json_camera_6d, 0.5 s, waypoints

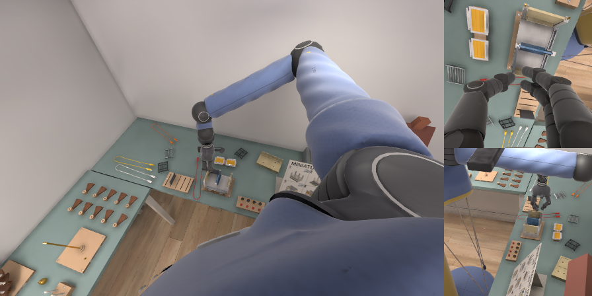R -71 99 909, 1 64 77, -13 76 -63, 10, tips 0 -17 177, 15 16 179, -15 15 178. Base. Camera 935, 0 -61 -79
{"arm": {"position": [-0.071, 0.099, 0.909], "rotation": [0.992, 0.092, -0.088, -0.127, 0.764, -0.633], "gripper": 0.010, "thumb": [0.000, -0.017, 0.177], "index": [0.015, 0.016, 0.179], "middle": [-0.015, 0.015, 0.178]}, "base": [0.000, 0.000, 0.000]}

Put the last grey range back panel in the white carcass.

{"arm": {"position": [-0.165, 0.114, 0.911], "rotation": [0.910, -0.340, 0.238, 0.413, 0.703, -0.579], "gripper": 0.010, "thumb": [0.000, -0.017, 0.177], "index": [0.015, 0.016, 0.179], "middle": [-0.015, 0.016, 0.178]}, "base": [0.000, 0.000, 0.000]}
